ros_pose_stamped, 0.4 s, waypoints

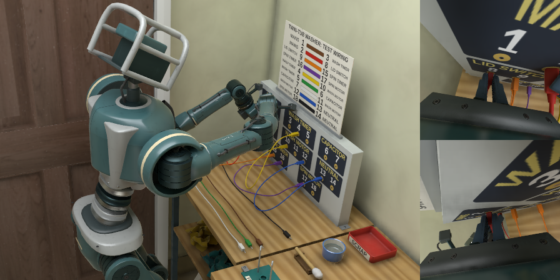R 668 182 213, 57 61 -56, -7 -64 -77, 11. L 675 250 133, 59 -5 -80, -10 -100 -1, 11. Base. Camera -505 -1315 1149, 45 74 -49, 87 -49 5
right_pose: {position: {x: 0.6683, y: 0.1816, z: 0.2128}, orientation: {x: -0.869, y: 0.157, z: -0.256, w: 0.394}}
right_gripper: {position: 0.0107}
left_pose: {position: {x: 0.6746, y: 0.2500, z: 0.1335}, orientation: {x: 0.949, y: -0.047, z: 0.312, w: 0.012}}
left_gripper: {position: 0.0107}
base: {forward: 0.0000, left: 0.0000, turn_left: 0.000}

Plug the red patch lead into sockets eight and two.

right_pose: {position: {x: 0.6671, y: 0.1814, z: 0.2130}, orientation: {x: -0.869, y: 0.157, z: -0.256, w: 0.394}}
right_gripper: {position: 0.0260}
left_pose: {position: {x: 0.6725, y: 0.2499, z: 0.1346}, orientation: {x: 0.950, y: -0.047, z: 0.308, w: 0.012}}
left_gripper: {position: 0.0257}
base: {forward: -0.0001, left: 0.0000, turn_left: 0.000}
